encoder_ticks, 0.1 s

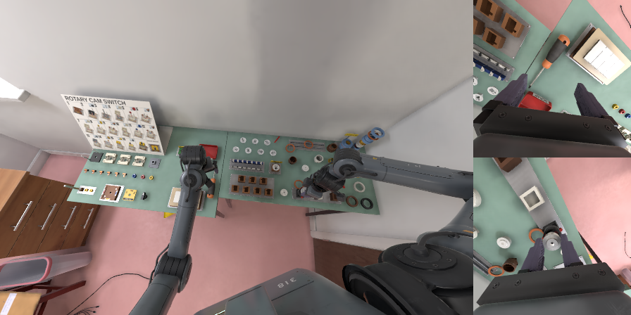R joints 15 81 -52 129 -65 -29 82, 241 -369 88, 0 0 -100, -71 70 0, 35. L joints 15 -4 -29 96 11 -111 19, 461 46 126, 0 0 -100, 0 100 0, 94. Torso joints 591. Base. Camera 215 -19 820, 37 -13 -92, -33 -94 0
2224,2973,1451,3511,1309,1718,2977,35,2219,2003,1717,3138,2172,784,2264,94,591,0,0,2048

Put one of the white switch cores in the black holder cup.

2241,2973,1429,3508,1315,1717,2975,27,2218,2003,1717,3137,2172,785,2263,94,592,0,0,2048
